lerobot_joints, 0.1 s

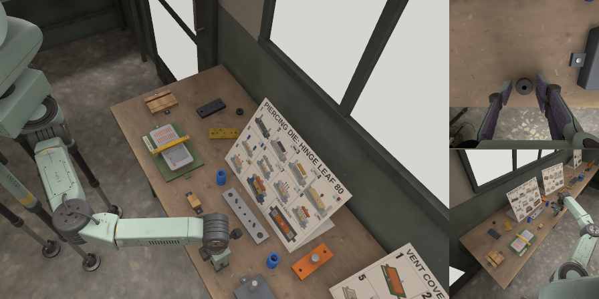R joints 52 95 -89 67 -86 93 -30, 831 -203 845, 0 0 -100, 71 -71 0, 46. Torso joints 618. Base. Camera 906 -502 1892, -12 56 -82, 97 24 3
{"j1.pos": 52.0, "j2.pos": 95.1, "j3.pos": -88.8, "j4.pos": 66.7, "j5.pos": -85.7, "j6.pos": 93.1, "j7.pos": -30.2, "grip.pos": 38, "t1.pos": 617.6, "forward.pos": 0.0, "left.pos": 0.0, "turn_left.pos": 0.0}

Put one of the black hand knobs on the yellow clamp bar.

{"j1.pos": 52.0, "j2.pos": 95.1, "j3.pos": -88.8, "j4.pos": 66.6, "j5.pos": -85.7, "j6.pos": 93.1, "j7.pos": -30.3, "grip.pos": 17, "t1.pos": 617.6, "forward.pos": -0.1, "left.pos": 0.0, "turn_left.pos": 0.0}
